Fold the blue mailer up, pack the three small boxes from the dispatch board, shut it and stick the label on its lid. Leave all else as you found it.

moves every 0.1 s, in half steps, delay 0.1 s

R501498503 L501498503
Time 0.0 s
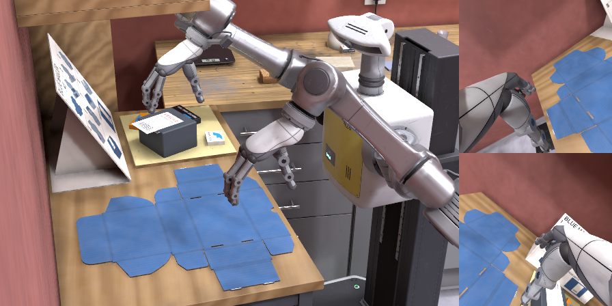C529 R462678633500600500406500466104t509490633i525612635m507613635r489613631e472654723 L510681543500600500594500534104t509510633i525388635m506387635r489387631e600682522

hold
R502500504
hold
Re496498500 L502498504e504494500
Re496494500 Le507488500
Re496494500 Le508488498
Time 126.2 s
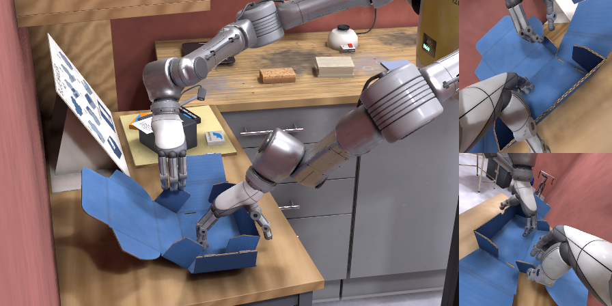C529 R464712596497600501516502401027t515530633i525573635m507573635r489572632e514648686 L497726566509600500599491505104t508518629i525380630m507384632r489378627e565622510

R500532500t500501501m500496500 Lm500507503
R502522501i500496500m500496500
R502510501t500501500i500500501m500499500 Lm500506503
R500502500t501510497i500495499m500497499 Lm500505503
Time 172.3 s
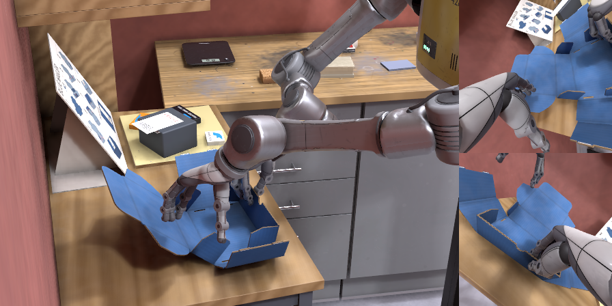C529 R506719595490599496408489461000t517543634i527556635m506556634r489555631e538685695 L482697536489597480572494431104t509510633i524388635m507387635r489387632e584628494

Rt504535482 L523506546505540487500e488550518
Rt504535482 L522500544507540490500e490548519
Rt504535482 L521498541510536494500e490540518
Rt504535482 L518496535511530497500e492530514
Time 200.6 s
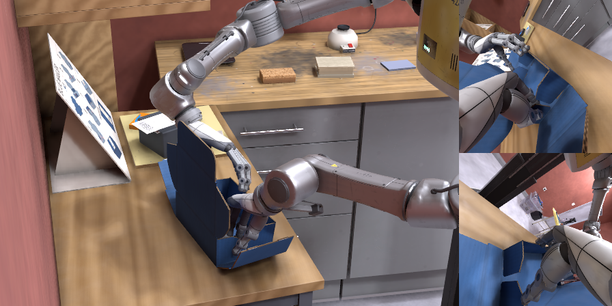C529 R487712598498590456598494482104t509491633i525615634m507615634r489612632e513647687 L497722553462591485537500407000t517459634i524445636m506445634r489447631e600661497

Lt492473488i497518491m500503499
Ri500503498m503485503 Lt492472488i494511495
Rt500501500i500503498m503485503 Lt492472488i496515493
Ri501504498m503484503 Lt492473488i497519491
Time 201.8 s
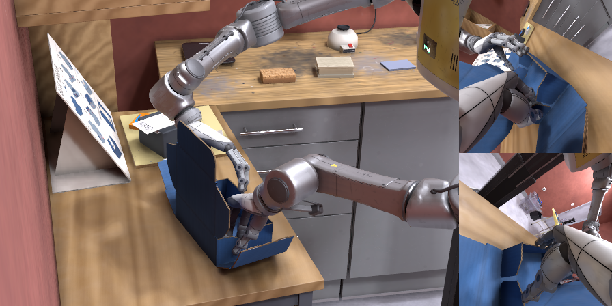C529 R487712597498590456598494482101t509493633i524611635m506610635r489612632e513647687 L497722552462591485538500407000t517460634i528446635m506446634r489447631e600661497

Rt500502500 Lt492472488i494512495
Lt492472488i493511495
Rm505488502 Lt492471488m500502499
Lt492473488i494516492
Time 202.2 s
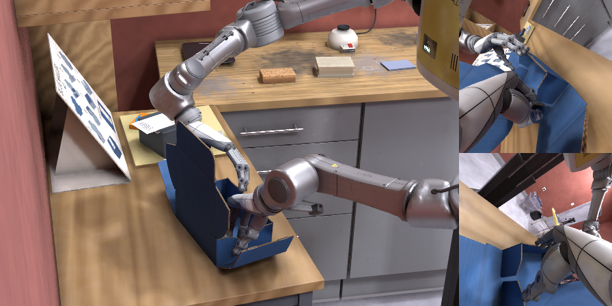C529 R487712597498590456598494482100t509494633i524611635m506610635r489612632e513647687 L497722553462591485538500407000t517459634i526445636m506445635r489447631e600661497

Lt492474488i495519490m500503498
Lt492474488i494519491
Rm506489502 Lt492474488
Lt492474488
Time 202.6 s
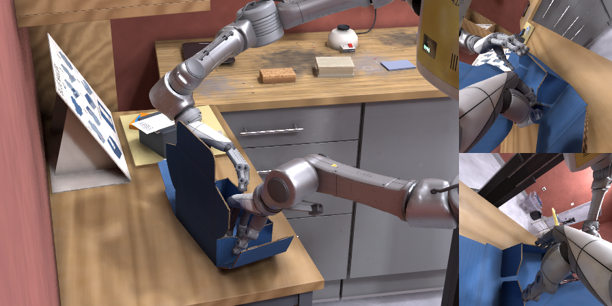C529 R487712597498590456598494482100t509494633i524611635m506610635r489612632e513647687 L497722553462591485538500407000t517459634i527445635m507445634r489447631e600661497

Lt492473488i494516492
Lt492472488i494515493
Lt492473488i495518491
Rm506489503 Lt492473488i496519490
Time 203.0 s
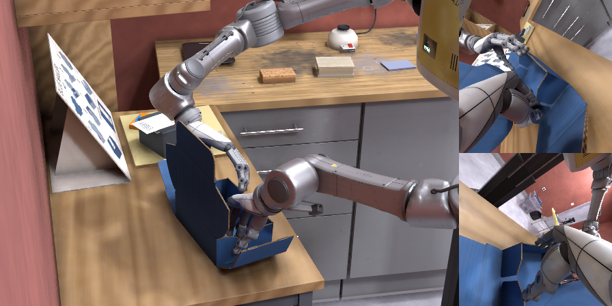C529 R487712597498590456598493482100t509495633i525612635m506611635r489612632e513647687 L497722553462591485538500407000t517459634i527446635m507446634r489447631e600661497

Lt492472488i493513494
Rt500500501 Lt492472488i494515493m500502499
R498520504t500497501i500499501m505488502 Lt492472488i495517492
Ri500498501 Lt492473488i495518491
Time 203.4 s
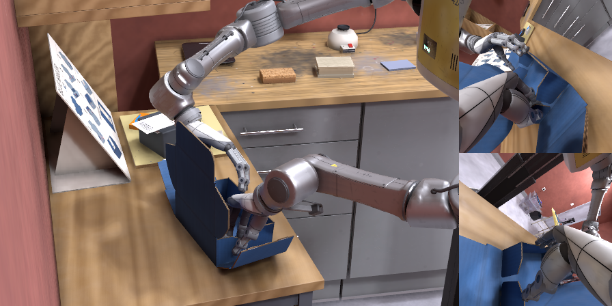C529 R487712597498590456598493482102t509494634i525613634m507612636r489612632e513647687 L497722553462591485538500407000t517459634i525445635m507445634r489447631e600661497

Rt500497499i500497501m504487502 Lt492474488i496520490m499503499
Lt492474488i497522489
Rt499497499i500497501m504487502 Lt492473488i496521490
R495520502t500498500i500498501m503492502 Lt492473488i496519491
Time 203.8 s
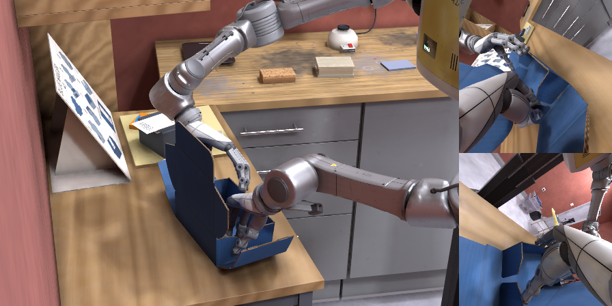C529 R487712597498590456598493482104t509492633i525612635m507612636r489612632e513647687 L497722553462591485538500407000t517459634i525446635m506446634r489447631e600661497

R494520499i500499501m501497501r500501500 Lt492472488i495518491
R492520498i499500500m499500500 Lt492472488
R493518496 Lt492472488
R496518495t500497499 Lt492472488i495517491
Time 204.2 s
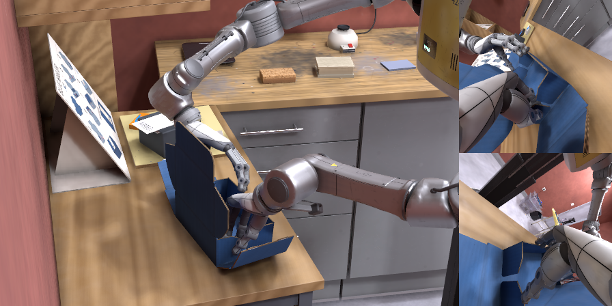C529 R486712598497590456598494482104t509493634i525614634m506614634r489613632e513647686 L497722553462591485538500407000t517460634i526446635m506446634r489447631e600661497

Rt499496499m501498501 Lt492472487r500501500
Ri500497501m502498502 Lt492472487
Lt492472488i495518491
Rt500497499m503497502 Lt492472488r500502499
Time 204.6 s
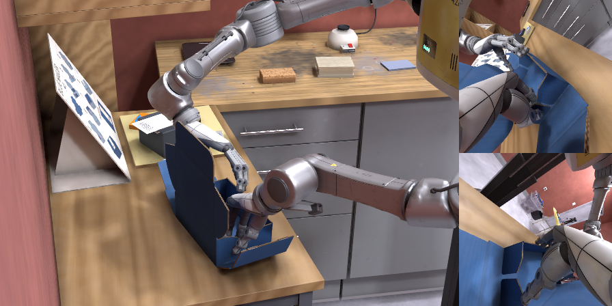C529 R485712597497590456598495482104t509490633i525613635m505614634r489613632e513646686 L497722553462591485538500407000t517459634i525445635m506446634r489447631e600661497

R499518497i500497501m503497503 L501500503t492472488
L500498500t493476490i496516492m500502499
Rm503497503 Lt496490497i498507498m500501500r500501500
Ri500497501m504497502 Lt500501500i502500500m500500499r500499500
Rm504497502 Lm500499500
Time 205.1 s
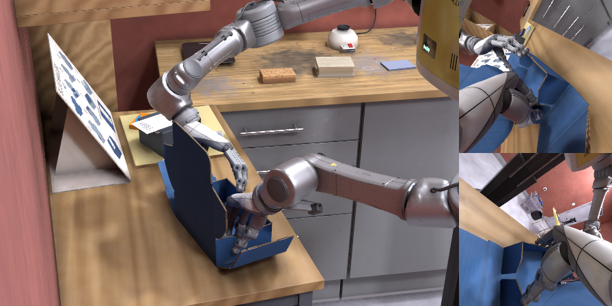C529 R485712597497590456598495482104t509488632i525613635m505613635r489613632e513646685 L497721553462591485537500407000t517461634i524445636m506445635r489447631e599661497

L502500501i501499500r500499500
Rt500501500 Lt500500499m500498500r500498500
Ri499497501m504497502 Lt500501499i500498499m500497500r500497500
Lt499505499i500491499m500492500r500493500
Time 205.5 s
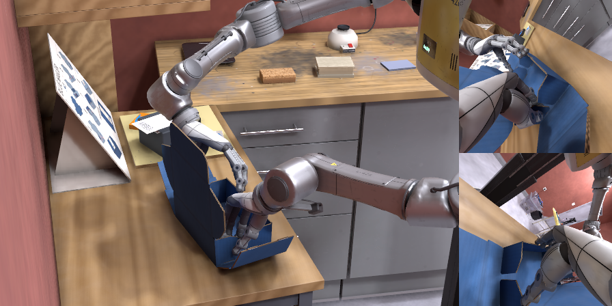C529 R485712597497590456598495482104t508487632i526613635m506613635r489613632e513646685 L497722553462591485537500407002t516462634i525443636m506444634r489445631e600661497

Rt500503501 Lt499508501i500486500m500490501r500489500
Rt501504501m504496502 Lt499505501i500491501m500492501r500489500
Rt501505501 Lt500501501
Rt501506501i499497501 Lm500498500
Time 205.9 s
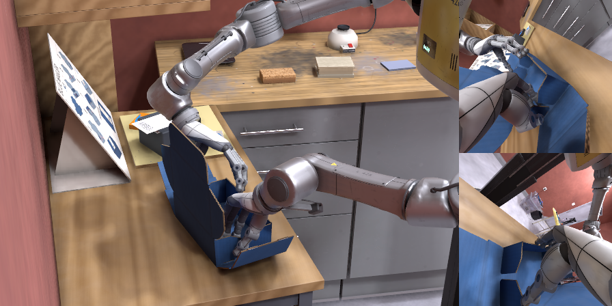C529 R485712597497590456598495482104t509488632i525613635m506613635r489613632e513646685 L497722553462591485537500407020t515469634i525432636m506434635r489434631e600661497

Rt501506502m505496503 Lt500498500
hold
Rt501504501
hold
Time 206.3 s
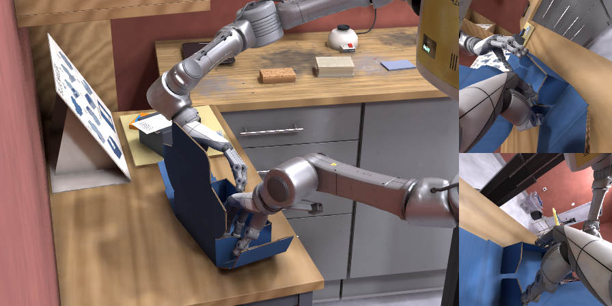C529 R485712597497590456598494482104t509491633i525612635m506613636r489613632e513646685 L497722553462591485537500407018t516467634i525432636m506432635r489432631e600661497

Ri498497501 L500496500
Rm505497501 L500486500
L502476501t500502500i500498500m500498500r500498500
L504468502
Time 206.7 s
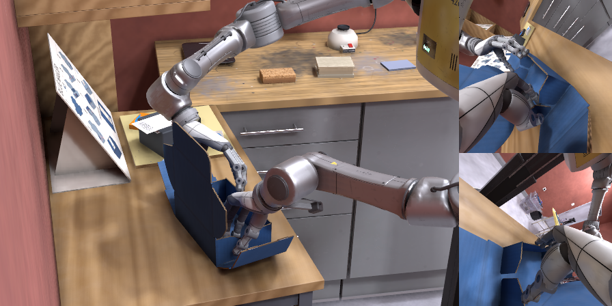C529 R485712597498590456598494482104t509492633i525612635m506613635r489613632e513647685 L497719553462591485537500407019t516467634i525432636m506432635r489431631e600660496

L505462503t500503500i500497500m500497500r500497500
L507460504t500503500i500497500m500497500r500497500
L507462504
L508462502t499503500i500497500m500496500r500496500
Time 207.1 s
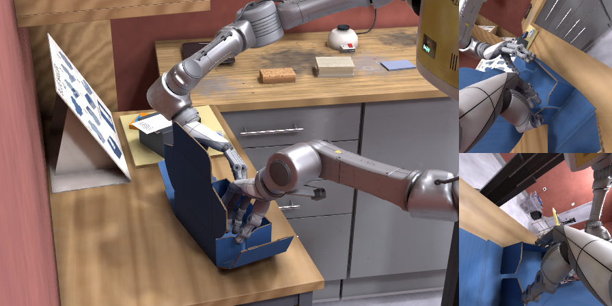C529 R485712597497590456598494482104t509492633i525612635m506613635r489613632e513647685 L498712553462591485537500407026t515470634i525428636m506428635r489428631e600656494

Ri499498501m506497502 L511464497506500497500m500498500r500498500
L512466491517498489500t499504500i500496500m500496500r500496500
L512466486526498485500t500502500i500498500m500498500r500498500
L513466484530498482500t499504500i500496500m500496500r500496500
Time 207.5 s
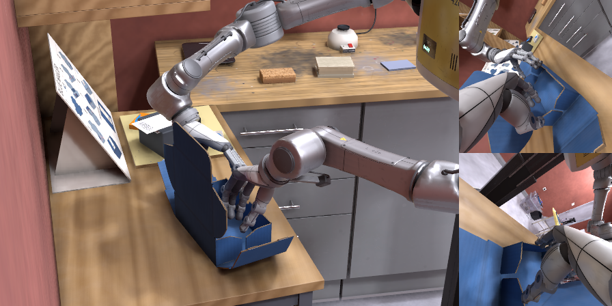C529 R485712597497590456598494482104t509492633i525612635m506613635r489613632e513647685 L501703552468595494539508408034t515474634i525424636m506424635r489424631e602649490

L515468481530498482500t500502500i500498500m500498500r500498500
L515468481532498483500t499505500i500496500m500496500r500496500
Rm506497501 L515468481532498483500t500502500i500499500m500499500r500498500
L515468481530498482500t499504500i500496500m500496500r500496500
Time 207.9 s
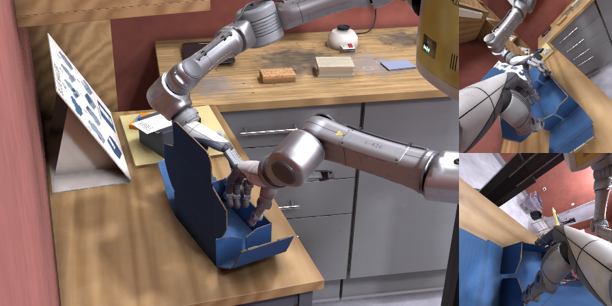C529 R485712597498590456598494482104t509492633i525612635m506612635r489613632e513647685 L505697549478597513541522412041t514478634i525421636m506421635r489420631e605645487

L517476477526498487500t500501500i500498500m500498500r500498500e512496495
L521494466517498493500t499504500i500495500m500495500r500496500e520500493
L526508453512500499500t500502500i499499500m500499500r500499500
Ri498499500 L533516436512500504500t499505500i499496500m500496500r500496500
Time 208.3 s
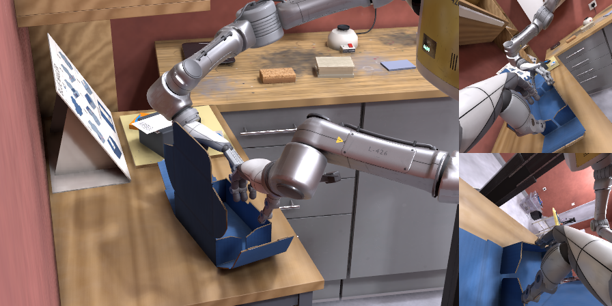C529 R485712597497590456598494482104t509492633i525612635m507612635r489613632e513647685 L510694542484594529544533417048t513481634i525417636m506416635r489416631e610645485

Rm505498502 L537516427511500506500t500502500i500499500m500499500r500498500
L540518422511500506500t499504500i500496500m500496500r500495500
L537522422512500504500t500501500i500498500m500499500r500498500
L535530430512500504500t499504500i500495500m500496500r500496500e526520503
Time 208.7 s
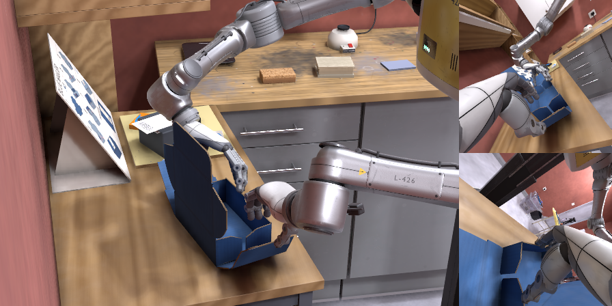C529 R485712597497590456598494482103t509492633i525611635m506612635r489613632e513647685 L517697527480591536543541420054t513485634i525414636m506414635r489413631e621649484

L525540450509502505500t500502500i500498500m500498500r500499500e512522507
Ri498500500 L513554475t499505500i500496500m500495500r500496500
L502562496501500498500t500502500i500499500m500498500r500498500
L497558505t499504500i500496500m500496500r500496500
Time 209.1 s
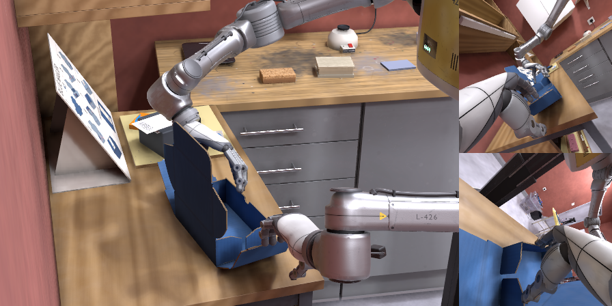C529 R485712597497590456598494482103t509492633i525612635m507612635r489613632e513646685 L522707518478588542541547422062t512488634i525410636m506410635r489409631e623655486

Rm506499502 L496544512r500497500
L490522522
Rt500502500i498499500 L485504528
Rm505498502 L483496532
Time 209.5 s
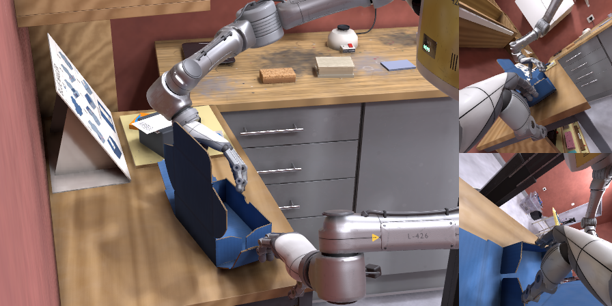C529 R485712597498590456598494482104t509492633i525613635m507613635r489613632e513646685 L520715522479588542541547422068t512491634i525407636m506407635r489406631e621659488

L484492534t500499500i500501500m500501500r500501500e483498502
L484488534t500496500e484494500
L482482533t501487499i500506500m500504500r500503500
Rm505499501 L482480538t501475497i499513499m500507499
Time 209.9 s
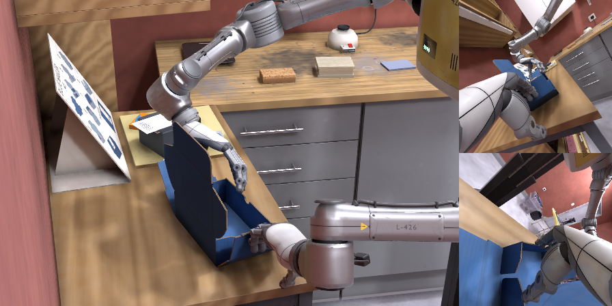C529 R485712597498590456598494482103t509493633i525612635m507612636r489613632e513647685 L516712529479588541542547422061t513486634i525409636m506409635r489407631e618658489

Ri499500499 L482480538t501478497i499513499m500509499r500503500
Ri499501499 L481482540t498509501i500497500m500499501
L481486540t497517502i501493500m500497501r500502500
Ri499502499 L482490538m500496501
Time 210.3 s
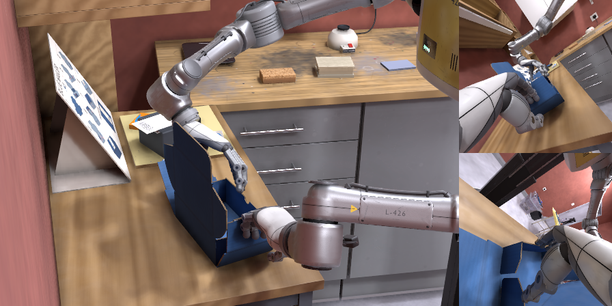C529 R485712597497590456598494482103t509493633i525612635m507613635r489613632e513647685 L512709538479589541542547422052t513481634i524413635m506413636r489410631e615658489

L485492528m500498500r500501500
Ri499503498 L492494514
Lm501498500
Ri499504498
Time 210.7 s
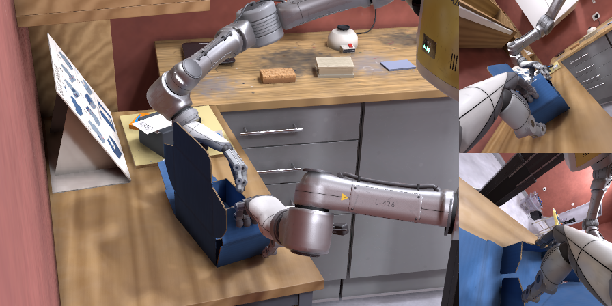C529 R485712597497590456598494482103t509493633i525613635m507613635r489613632e513646685 L510708541478588541541547422058t513486634i525412635m506412636r489411631e613658490

hold
Ri499504498
hold
hold
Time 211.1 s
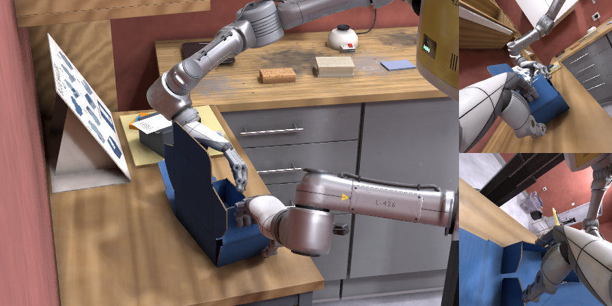C529 R485712597497590456598494482104t509493633i525614634m507614635r489613632e513646685 L510708541478588541541547422058t513486634i525412635m507411636r489411631e613658490

Rm505497502 Lm499500500
hold
Ri499503498m504496502
Lm500501499
Rm504495502
